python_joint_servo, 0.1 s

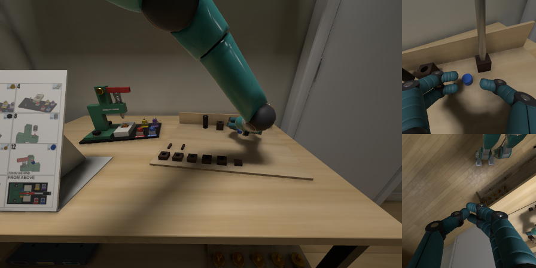R joints 98 91 -54 126 118 -101 -28, 332 -273 336, 0 1 -100, 0 100 1, 0, tips 0 -7 145, 12 3 146, -12 3 146. L joints 99 26 -130 63 -137 56 26, 712 231 36, 75 43 -51, 36 -91 -23, 34, tips 0 26 130, 12 -25 131, -12 -25 131. Torso joints 468. Base. Head 37 26. Camera 181 55 268, 72 54 -44, 60 -80 0
right.servo_j([1.707, 1.594, -0.941, 2.192, 2.063, -1.771, -0.488])
right.gripper.move(0.000)
right.move_thumb(0.000, -0.007, 0.145)
right.move_index(0.012, 0.003, 0.146)
right.move_middle(-0.012, 0.003, 0.146)
left.servo_j([1.722, 0.451, -2.265, 1.092, -2.398, 0.972, 0.447])
left.gripper.move(0.034)
left.move_thumb(0.000, 0.026, 0.130)
left.move_index(0.012, -0.025, 0.131)
left.move_middle(-0.012, -0.025, 0.131)
torso.move(0.468)
base.move(0.000, 0.000, 0.000)
head.move(0.644, 0.454)

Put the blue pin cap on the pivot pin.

right.servo_j([1.705, 1.595, -0.941, 2.192, 2.063, -1.771, -0.490])
right.move_thumb(0.000, -0.006, 0.145)
right.move_index(0.012, 0.002, 0.146)
right.move_middle(-0.012, 0.002, 0.146)
left.servo_j([1.718, 0.450, -2.265, 1.086, -2.399, 0.969, 0.445])
